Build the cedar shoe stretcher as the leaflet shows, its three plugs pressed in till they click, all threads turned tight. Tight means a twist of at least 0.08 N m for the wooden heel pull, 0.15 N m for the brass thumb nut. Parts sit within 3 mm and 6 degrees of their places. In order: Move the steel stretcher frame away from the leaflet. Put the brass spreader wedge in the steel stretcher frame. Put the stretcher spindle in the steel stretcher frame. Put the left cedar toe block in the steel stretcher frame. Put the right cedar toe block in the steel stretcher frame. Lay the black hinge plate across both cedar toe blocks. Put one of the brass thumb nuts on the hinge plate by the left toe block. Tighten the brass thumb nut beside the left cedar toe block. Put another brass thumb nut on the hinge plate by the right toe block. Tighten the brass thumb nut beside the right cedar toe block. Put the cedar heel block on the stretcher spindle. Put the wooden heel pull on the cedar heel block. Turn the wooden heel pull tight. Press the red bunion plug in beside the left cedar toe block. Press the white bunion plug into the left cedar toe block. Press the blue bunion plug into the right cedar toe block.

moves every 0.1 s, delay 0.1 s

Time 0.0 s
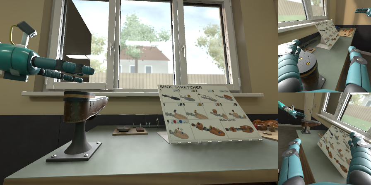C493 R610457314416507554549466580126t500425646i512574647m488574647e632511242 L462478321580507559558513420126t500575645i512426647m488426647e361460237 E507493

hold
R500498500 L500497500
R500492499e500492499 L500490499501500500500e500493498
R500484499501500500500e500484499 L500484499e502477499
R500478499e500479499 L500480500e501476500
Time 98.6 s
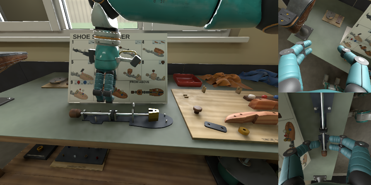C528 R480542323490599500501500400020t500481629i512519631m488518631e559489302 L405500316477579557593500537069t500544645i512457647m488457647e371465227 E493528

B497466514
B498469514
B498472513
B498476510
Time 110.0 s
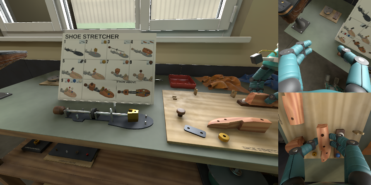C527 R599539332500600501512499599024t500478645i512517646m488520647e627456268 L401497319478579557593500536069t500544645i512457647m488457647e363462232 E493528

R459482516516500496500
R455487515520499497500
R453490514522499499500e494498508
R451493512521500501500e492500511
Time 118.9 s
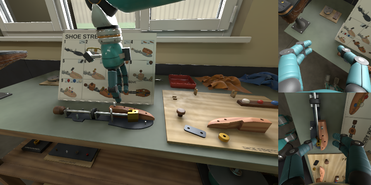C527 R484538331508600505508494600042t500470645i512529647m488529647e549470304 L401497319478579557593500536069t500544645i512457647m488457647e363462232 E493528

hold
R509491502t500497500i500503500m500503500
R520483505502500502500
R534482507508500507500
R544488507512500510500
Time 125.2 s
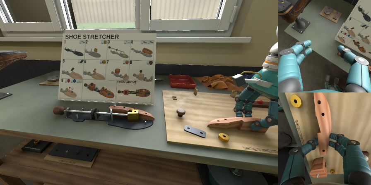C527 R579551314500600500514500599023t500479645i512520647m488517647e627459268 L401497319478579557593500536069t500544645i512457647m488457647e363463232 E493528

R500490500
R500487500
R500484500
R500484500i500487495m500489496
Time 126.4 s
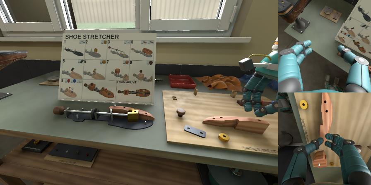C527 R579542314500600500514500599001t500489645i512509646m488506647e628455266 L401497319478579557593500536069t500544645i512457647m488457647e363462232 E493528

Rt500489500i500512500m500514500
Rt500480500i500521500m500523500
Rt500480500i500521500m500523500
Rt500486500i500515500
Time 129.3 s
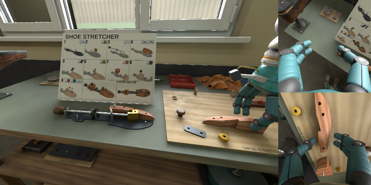C527 R577550314500600500528500596048t500467646i512532647m488532647e626460269 L401497319478579557593500536069t500544645i512457647m488457647e363462232 E493528

R500504500
R500502500
hold
hold
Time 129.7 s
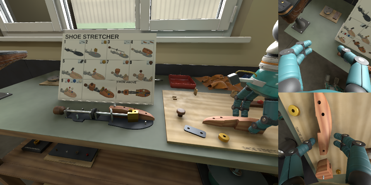C527 R577552314500600500528500596048t500467646i512532647m488532647e626460269 L401497319478579557593500536069t500544645i512457647m488457647e363462232 E493528

Rt500504500i500496500m500496500
Rt500505500i500495500m500495500
Rt500505500i500495500m500495500
Rt500505500i500495500m500495500
Rt500505500i500495500m500495500
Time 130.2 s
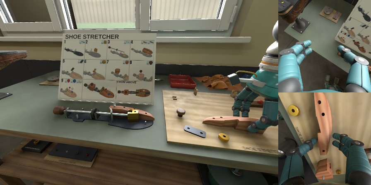C527 R577552314500600500528500596039t500471646i512528647m488527647e626460269 L401497319478579557593500536069t500544645i512457647m488457647e363462232 E493528

Rt500505500i500495500m500495500
Rt500505500i500495500m500495500
Rt500505500i500495500m500495500
Rt500505500i500499500m500495500
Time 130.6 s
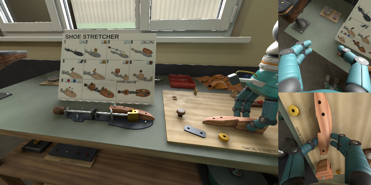C527 R577552314500600500528500596028t500477646i512523647m488522647e626460269 L401497319478579557593500536069t500544645i512457647m488457647e363462232 E493528

Rt500500499m500495500
Rm500495500
Rt500506498i500495499m500498499
Rt500513497i500492498m500495498
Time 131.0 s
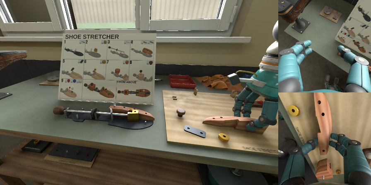C527 R577552314500600500528500596027t500476645i512523647m488518647e626460269 L401497319478579557593500536069t500544645i512457647m488457647e363462232 E493528

Rt500518494i500488496m500491496
Rt500517494i500487496m500489496
hold
hold
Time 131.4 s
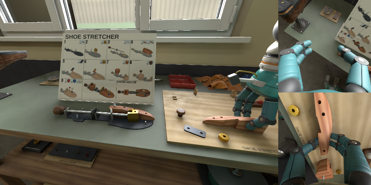C527 R577552314500600500528500596023t500480645i512522647m488518647e626460269 L401497319478579557593500536069t500544645i512457647m488457647e363462232 E493528

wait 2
R500498500
R500495500
R500492501
R500490500
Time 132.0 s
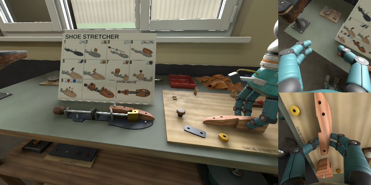C527 R577550314500600500528500596023t500480645i512522647m488518647e626459269 L401497319478579557593500536069t500544645i512457647m488457647e363462232 E493528

R500487500
R500485500
R500485500
R500486500
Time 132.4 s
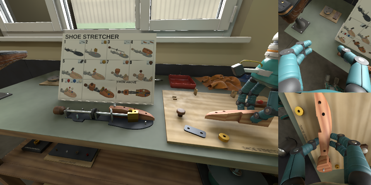C527 R577544314500600500528500596023t500480645i512522647m488518647e627457267 L401497319478579558593500536069t500544645i512457647m488457647e363462232 E493528

R500492500
hold
hold
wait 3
R495490503500503500500t500514495m500488496
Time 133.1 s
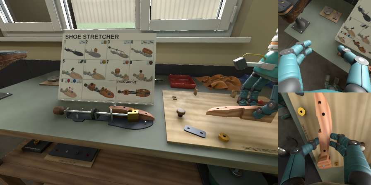C527 R577542314500600500528500596023t500480645i512522647m488518647e627456267 L401497319478579557593500536069t500544645i512457647m488457647e363462232 E493528

R490481506501507500500
R485480508502515500500
R482485509503522500500
R479488510504525500500e490496513
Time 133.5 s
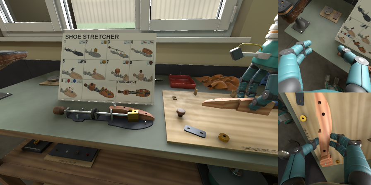C527 R572535317500600502544498590023t500480645i512521647m488518647e625455270 L401497319478579557593500536069t500544645i512457647m488457647e363462232 E493528

R477490510506526501500e490498513
R477492510508526502500
R477495508508526503500
R476494508509525505500
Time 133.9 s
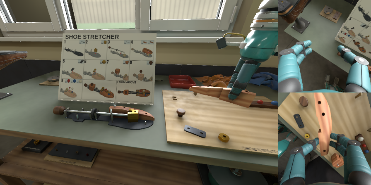C527 R562531321500599512575492566023t500480645i512521647m488518647e621455275 L401497319478579557593500536069t500544645i512457647m488457647e363463232 E493528

R476496508510524506500
R476497507510524507500
R476497506509524509500
R474497505508524510500
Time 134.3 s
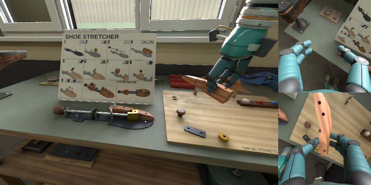C527 R551529325497596526594494534023t500480645i512521647m488518647e618457279 L401497319478579557593500536069t500544645i512457647m488457647e363462232 E493528

R475498504508523511500
R474499504507523512500e490507511
R473499504505523513500
R472499503504523514500
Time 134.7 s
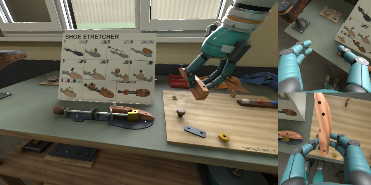C527 R539528327492592538600509499023t500480645i512521647m488518647e613461284 L401497319478579557593500536069t500544645i512457647m488457647e363463232 E493528

R473499502502523515500
R472500501500522515500
R471500501498522515500
R471501501495522514500
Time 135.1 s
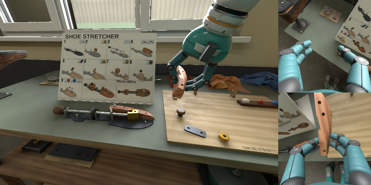C527 R527528328485589544589531467023t500480645i512521647m488518647e607468289 L401497319478579557593500536069t500544645i512457647m488457647e363462232 E493528

R471501500493522512500
R471501498490522510500
R471501497488522509500
R471501498486522506500e468506515
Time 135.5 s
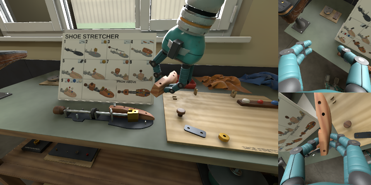C527 R514528328483591537567538436023t500480645i512521647m488518647e596473296 L401497319478579557593500536069t500544645i512457647m488457647e363462232 E493528

R472502497484521503500e465503514
R473502497484521501500
R473504496485521500500
R473504495486522498500
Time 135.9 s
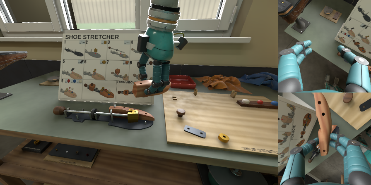C527 R502530326489597520539523411023t500480645i512521647m488518647e580476301 L401497319478579557593500536069t500544645i512457647m488457647e363463232 E493528

R474504495486522496500
R473505494487522495500
R474507493489522495500
R478508493493520496500
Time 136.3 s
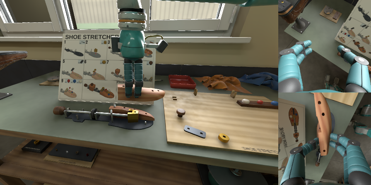C527 R492532324497600504512504401023t500480645i512521647m488518647e566477304 L401497319478579557593500536069t500544645i512457647m488457647e363463232 E493528

R483509495497515497500
R488511496499509499500
R492511497
R496507498
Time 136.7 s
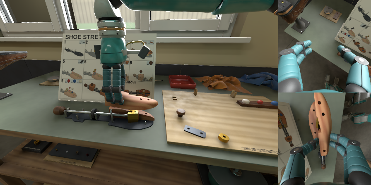C527 R484537321501600497488497401023t500480645i512521647m488518647e555480303 L401497319478579557593500536069t500544645i512457647m488457647e363463232 E493528

hold
R500500500i500487495m500487495
hold
hold
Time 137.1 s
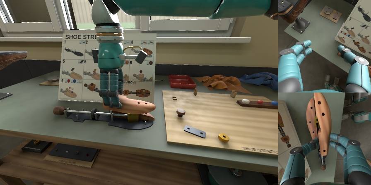C527 R483538321501600497488497401022t500480645i512521646m488518646e554481303 L401497319478579558593500536069t500544645i512457647m488457647e363463232 E493528

hold
hold
hold
R500501500499502499500
R499502499498504498500
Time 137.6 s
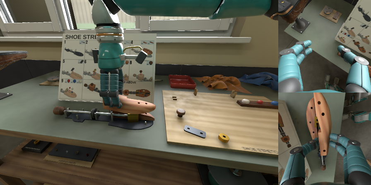C527 R483538321501600496487497401022t500480645i512521646m488518646e554481303 L401497319478579557593500536069t500544645i512457647m488457647e363463232 E493528

R499503499
R500504499
R500503500
R500501501
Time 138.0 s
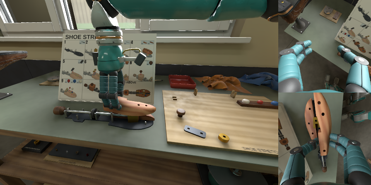C527 R483540321502600495484495401022t500480645i512521646m488518646e553482303 L401497319478579557593500536069t500544645i512457647m488457647e363463232 E493528

R499500501
R499501499
hold
R500500499
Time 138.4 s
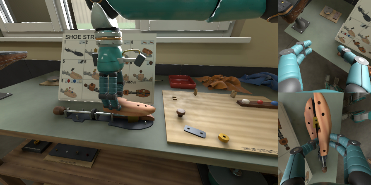C527 R483540321502600495484496401022t500480645i512521646m488518646e553482303 L401497319478579557593500536069t500544645i512457647m488457647e363463232 E493528

R500500499
R501500499
R501500500
R501501501
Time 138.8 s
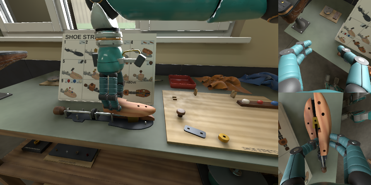C527 R483540320502600495485496401022t500480645i512521646m488518646e553482303 L401497319478579557593500536069t500544645i512457647m488457647e363463232 E493528

R500502501
R500502500
R499503500
R500505500
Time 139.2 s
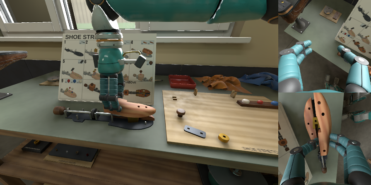C527 R483541321502600495484496401022t500480645i512521646m488518646e553482303 L401497319478579557593500536069t500544645i512457647m488457647e363463232 E493528

R500507500
R500508500
R500508500500499500500
R500508500
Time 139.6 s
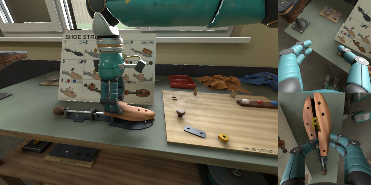C527 R483544320502600495485496401022t500480645i512521646m488518646e553484302 L401497319478579558593500536069t500544645i512457647m488457647e363463232 E493528

R499509501500499500500
R499509501
hold
hold
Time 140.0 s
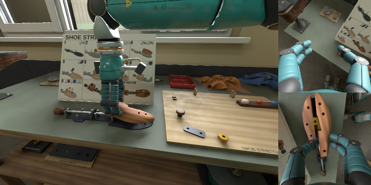C527 R484545316502600495487496401022t500480645i512521646m488518646e554484298 L402498314478579557593500536069t500544645i512457647m488457647e364463227 E493528

Rt500515494i500489497m500489497
hold
hold
hold
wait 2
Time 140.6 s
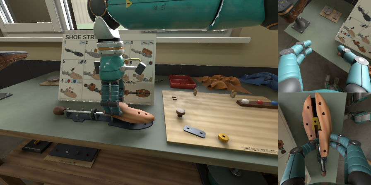C527 R483545321502600495486495401022t500481645i512521646m488519646e553484303 L401497319478579557593500536069t500544645i512457647m488457647e363463232 E493528

R499507502
Rt500511497i500491498m500491498
R500507503t500504499i500497499m500496499
R500507504500499500500t500499500i500501500m500501500
R500506504t500497500i500501500m500501500
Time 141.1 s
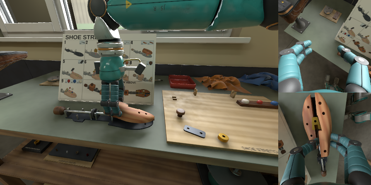C527 R483546316502600495487495401026t500480645i512524646m488522646e554485298 L402497314478579557593500536069t500544645i512457647m488457647e364463227 E493528

Rt500496500i500501500m500501500
Rt500496500i500501500m500501500
Rt500495500i500502500m500503500
R501501500t500494500i500505500m500505499
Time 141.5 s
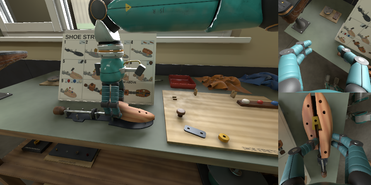C527 R483546322502600495487495401033t500475645i512527646m488525647e553485302 L401497319478579558593500536069t500544645i512457647m488457647e363463232 E493528

R500500498i500505500m500506499
R500496497t500497500m500504500
R500492498i500499500m500501500
R500487500m500500501
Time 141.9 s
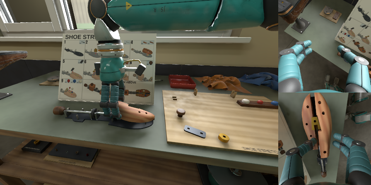C527 R483545321502600495487496401042t500471645i512531646m488530646e553484302 L401497319478579558593500536069t500544645i512457647m488457647e363463232 E493528

R500484500t500499500
R500483499
R500483499
R500486500
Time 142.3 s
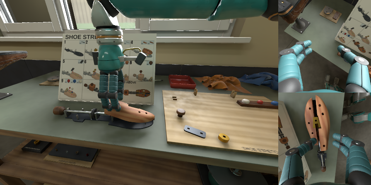C527 R483537321502600495487495401042t500470645i512529646m488529647e554480303 L401497319478579558593500536069t500544645i512457647m488457647e363463232 E493528

R500490500
R500495500
hold
hold
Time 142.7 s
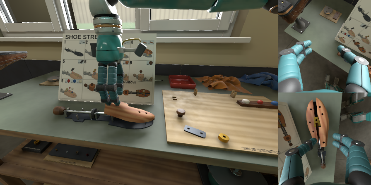C527 R483534321502600495487495401042t500470645i512529646m488529647e554479304 L401497319478579558593500536069t500544645i512457647m488457647e363463232 E493528

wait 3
R495499497
R490498494502499500500
R484496491503499500500
R481496489503498501500
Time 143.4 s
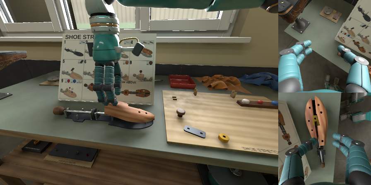C527 R480534319502600497488497401042t500470645i512529646m488529647e550478303 L401497319478579557593500536069t500544645i512457647m488457647e363463232 E493528

R484500491503498501500
R489505494502499501500
R494507498
R498508499
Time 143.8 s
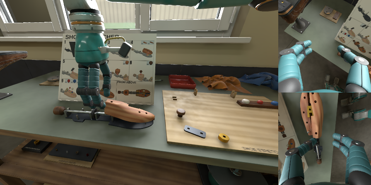C527 R474534316501600500490500401042t500470645i512529646m488529647e547478303 L401497319478579557593500536069t500544645i512457647m488457647e363463232 E493528

R500507500
R501506500
R500506500
R500507499
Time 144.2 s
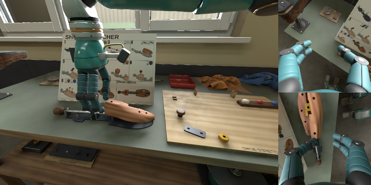C527 R474536316501600501490501401042t500470645i512529646m488529647e547479303 L401497319478579558593500536069t500544645i512457647m488457647e363463232 E493528

R500505500t500500501
R501503500
hold
hold
